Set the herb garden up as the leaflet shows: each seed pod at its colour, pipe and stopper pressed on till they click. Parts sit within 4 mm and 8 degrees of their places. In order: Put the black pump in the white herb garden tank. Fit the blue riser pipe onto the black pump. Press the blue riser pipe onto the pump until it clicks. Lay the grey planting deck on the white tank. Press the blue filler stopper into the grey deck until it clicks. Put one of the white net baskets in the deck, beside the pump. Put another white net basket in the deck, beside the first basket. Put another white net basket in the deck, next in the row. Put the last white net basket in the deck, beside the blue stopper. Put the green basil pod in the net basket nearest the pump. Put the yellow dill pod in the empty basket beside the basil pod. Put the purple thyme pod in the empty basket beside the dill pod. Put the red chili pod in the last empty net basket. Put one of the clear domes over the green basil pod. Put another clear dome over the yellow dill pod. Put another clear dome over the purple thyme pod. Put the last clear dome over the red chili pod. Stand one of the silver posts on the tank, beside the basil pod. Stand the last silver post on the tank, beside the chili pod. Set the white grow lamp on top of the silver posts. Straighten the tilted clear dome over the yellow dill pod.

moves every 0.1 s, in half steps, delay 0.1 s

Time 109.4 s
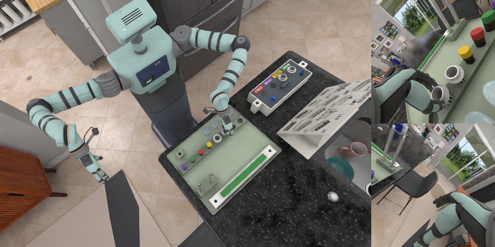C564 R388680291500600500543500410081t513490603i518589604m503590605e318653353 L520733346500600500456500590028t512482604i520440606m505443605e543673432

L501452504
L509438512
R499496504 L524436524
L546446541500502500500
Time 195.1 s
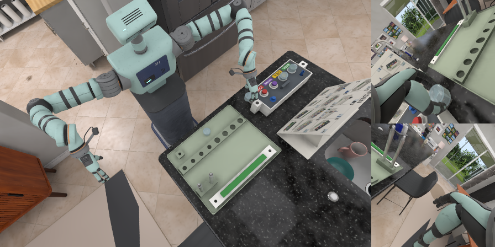C564 R388680291500600500543500410081t513490603i518589604m503590605e318653353 L556716387499600499460500592035t513487604i520438605m505439605e544660482

L587474551
L589476552
L589480550
L584492547
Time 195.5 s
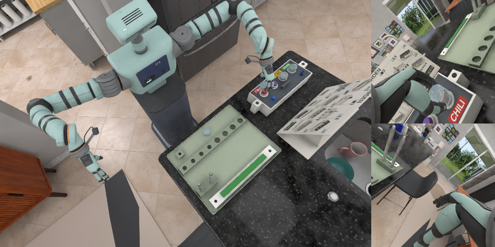C564 R388680291500600500543500410081t513490603i518589604m503590605e318653353 L576711399499600499460500592035t513487604i520439605m505439605e541658488

L572504542e503500493
L545520527
L517528511
L503518503
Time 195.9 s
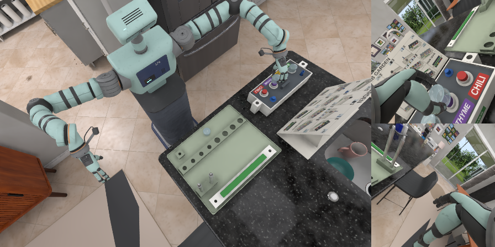C564 R388680291500600500543500410081t513490603i518589604m503590605e318653353 L592712407499600499460500592035t513487604i520439605m505439605e542659488

hold
hold
hold
L498498502
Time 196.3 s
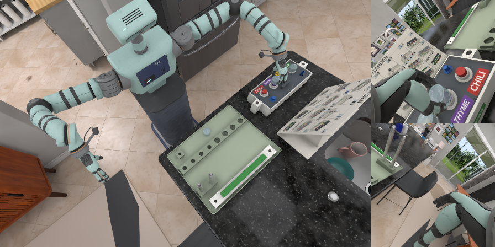C564 R388680291500600500543500410081t513490603i518589604m503590605e318653353 L592715408499600500460500592035t513487604i520439605m505439605e542660488

L498500502
L498510498498502500500
L499522496497502503500
L500528498
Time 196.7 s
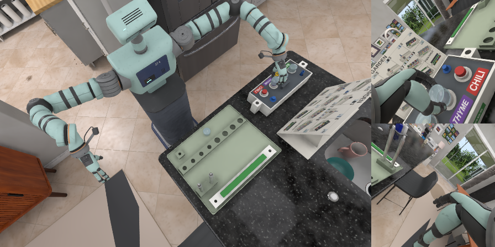C564 R388680291500600500543500410081t513490603i518589604m503590605e318653353 L592717407499600499461501592035t513487604i520439605m505439605e542660488

L498528500
L498516502
hold
hold
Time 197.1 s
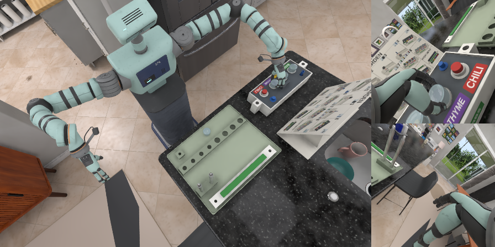C564 R388680291500600500543500410081t513490603i518589604m503590605e318653353 L592722407498600498461501592035t513487604i520439605m505439605e543662487

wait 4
L498496500
hold
hold
Lt501491499i499506499m501503499
L498498500500502500500t500497500i500502500m500501500
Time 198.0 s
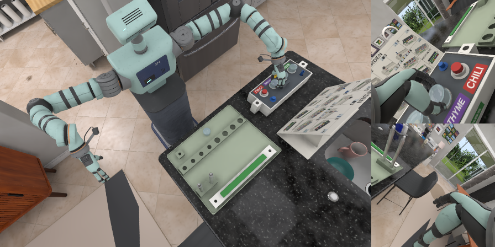C564 R388680291500600500543500410081t513490603i518589604m503590605e318653353 L592722407498600498461501592035t513487604i520439605m505439605e543662487

Lt500501500i500499500m500499500
L498492502500502500500t500501500i500499500
L498470502t500502500i500498500m500498500
L494448501t500502500i500497500m500497500
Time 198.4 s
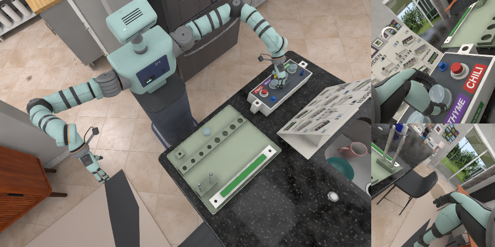C564 R388680291500600500543500410081t513490603i518589604m503590605e318653353 L592721407498600498462501593039t512489605i520437606m505438605e543662486

L478442492t500505500i500493500m500493500
L458450478500502500500t500508500i500489500m500489500
L435478465t500506500
L418504454500502500500t500503500
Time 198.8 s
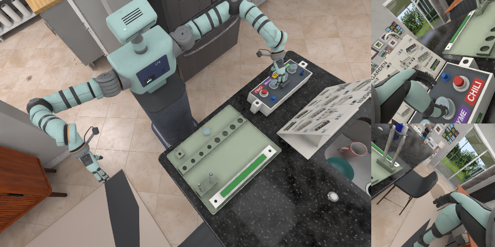C564 R388680291500600500543500410081t513490603i518589604m503590605e318653353 L586710403498600498463501593054t512495605i520428606m505429606e542659488

L411516450
L409518450500502500500
L408518452
L410518452500502500500
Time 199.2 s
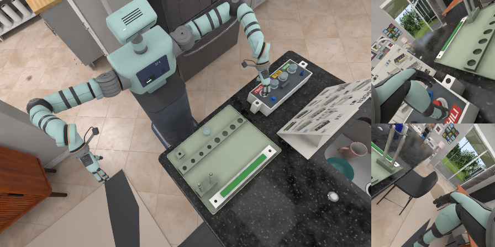C564 R388680291500600500543500410081t513490603i518589604m503590605e318653353 L567714392499600499464501593058t512496605i520425606m505426605e543659486

L409518450e513506458
L409518450500502500500e514504450
L409520450
L410520452500502500500
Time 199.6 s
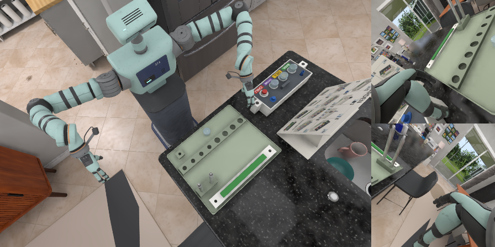C564 R388680291500600500543500410081t513490603i518589604m503590605e318653353 L547719380500600499465501594058t512496605i520425606m505426605e545660477

L410518452
L410516452500502500500
L410518452
L412518452500502500500
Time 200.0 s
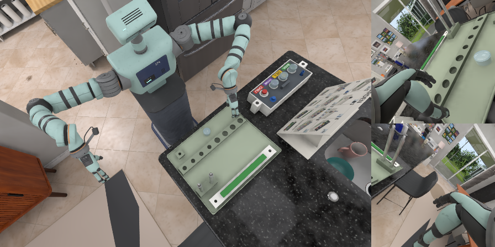C564 R388680291500600500543500410081t513490603i518589604m503590605e318653353 L527724368500600500467500594058t512496605i520425606m505426605e548664460

L410518452
L412518452498502500500e480516406
L415518455
L421516458500502500500
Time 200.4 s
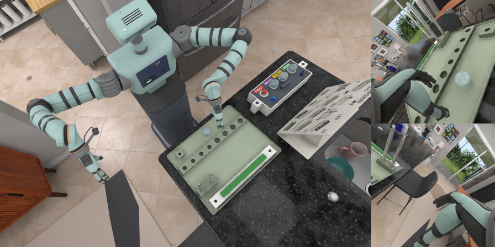C564 R388680291500600500543500410081t513490603i518589604m503590605e318653353 L507729357500600500468501595058t512496605i520425606m505426605e545668440

L438510468
L459506480
L480502492
hold
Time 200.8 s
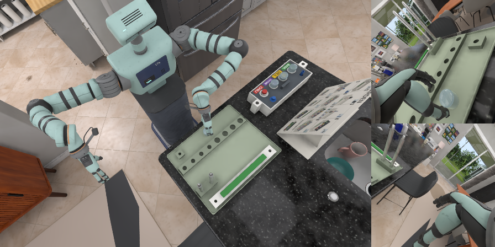C564 R388680291500600500543500410081t513490603i518589604m503590605e318653353 L495731350501600500468500595058t512496605i520425606m505426605e540671425

hold
hold
hold
hold
L501498504
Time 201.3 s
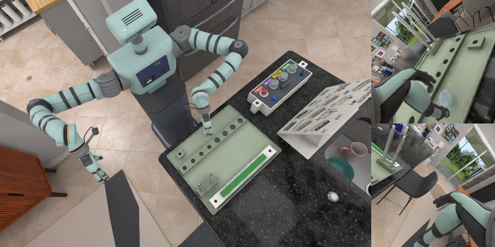C564 R388680291500600500543500410081t513490603i518589604m503590605e318653353 L495731350500600500468500595058t512496605i520425606m505426605e539671424

hold
hold
hold
L503520503t500495500i500504500m500505500
L503540503
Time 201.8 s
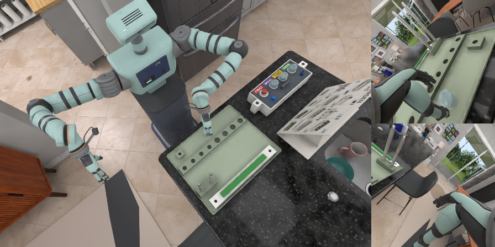C564 R388680291500600500543500410081t513490603i518589604m503590605e318653353 L495732350500600500468500595058t512496605i520425606m505426605e539671424

L503542503i500504500m500505500
L502534502t500496500i500504500m500505500
L500518502t500496500i500504500m500505500
Lt500496500i500505500m500505500
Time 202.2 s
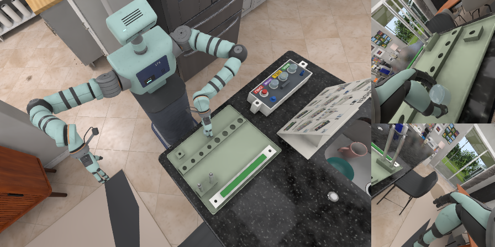C564 R388680291500600500543500410081t513490603i518589604m503590605e318653353 L496741350500600500468500595046t512491605i520431606m505433606e539678424

Lt500496500i500505500m500505500
Lt500496500i500505500m500506500
Lt500496500i500506500m500506500
Lt500501500i500506500m500500499
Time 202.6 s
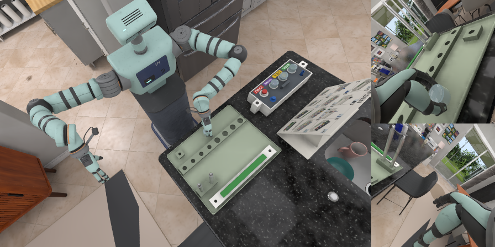C564 R388680291500600500543500410081t513490603i518589604m503590605e318653353 L495741350500600500468500595038t513488605i520437606m505438606e539678424

Lt500498500i499501500m500502499
Lt501493499i499502499m500504499
Lt501488499i499503499m500506499
Lt501490499m500504499
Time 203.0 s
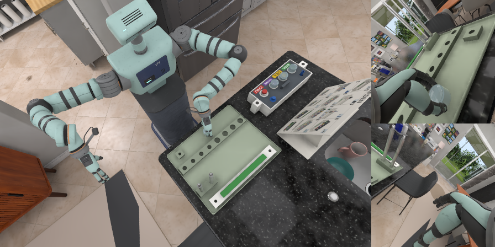C564 R388680291500600500543500410081t513490603i518589604m503590605e318653353 L495741350500600500468500595037t513488605i520438605m505439605e539678424

Lt500491499m500504499
L501494504
L503474503m500505499
L508454507
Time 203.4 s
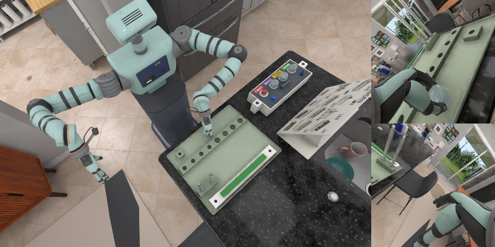C564 R388680291500600500543500410081t513490603i518589604m503590605e318653353 L495740350500600500468500595036t513487605i520438605m505439606e539678424

L524446515500498502500i500504499m500505498
L543446528500494502500t500490498
L564456539500490500500
L582468546500490500500t500489499e524470573
